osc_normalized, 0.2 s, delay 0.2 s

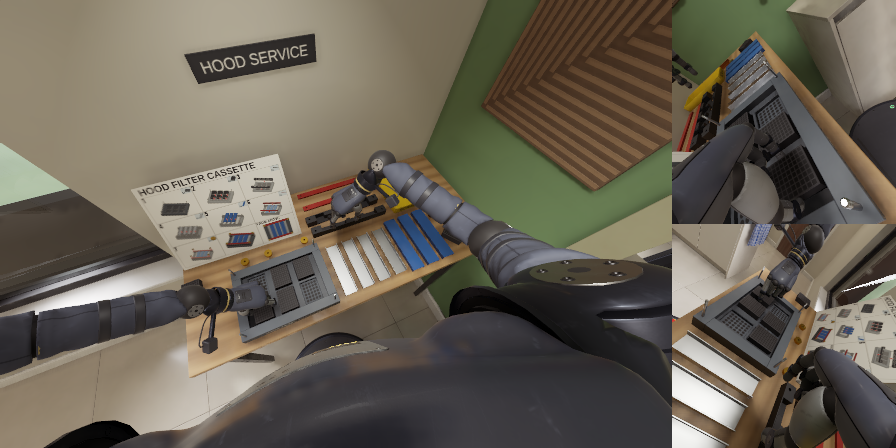R 476 -170 138, 0 0 -100, -7 100 0, 42, tips 15 8 124, 15 86 125, 6 44 74, -10 40 66, -22 39 60. L 322 148 30, 0 1 -100, -7 100 1, 33, tips 15 -14 124, 15 -79 125, 6 -45 62, -10 -43 56, -22 -42 51. Base. Head -18 58. Camera 116 -21 747, 50 -16 -85, -31 -95 0

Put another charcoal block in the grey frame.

[0.000, 0.000, 0.000, 0.000, 0.000, 0.000, 0.14, 0.000, 0.000, 0.000, 0.000, 0.000, 0.000, 0.000, 0.000, 0.000, 0.000, 0.000, 0.000, 0.000, 0.000, 0.000, 0.000, 0.000, 0.000, 0.000, 0.000, 0.000, 0.21, -0.002, 0.049, 0.003, -0.003, -0.050, 0.003, 0.000, 0.000, 0.000, 0.000, 0.000, 0.000, 0.000, 0.000, 0.000, 0.000, 0.000, 0.000, 0.000, 0.000]
